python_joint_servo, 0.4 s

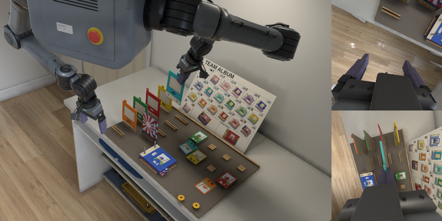R joints 62 59 -87 121 -57 -19 80, 382 -177 299, 13 32 -94, 88 -47 -4, 4. L joints 24 38 -114 124 12 -82 85, 93 84 165, 17 -3 -99, -22 -98 0, 94. Torso joints 718. Base. Camera -803 -501 1053, 76 24 -60, 36 -93 8
right.servo_j([1.077, 1.024, -1.527, 2.114, -0.992, -0.338, 1.397])
right.gripper.move(0.004)
left.servo_j([0.416, 0.662, -1.986, 2.166, 0.202, -1.430, 1.477])
left.gripper.move(0.094)
torso.move(0.718)
base.move(0.000, 0.000, 0.000)

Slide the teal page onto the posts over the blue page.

right.servo_j([0.792, 1.340, -1.529, 2.201, -0.499, -0.100, 1.411])
right.gripper.move(0.000)
left.servo_j([0.416, 0.663, -1.986, 2.166, 0.202, -1.431, 1.477])
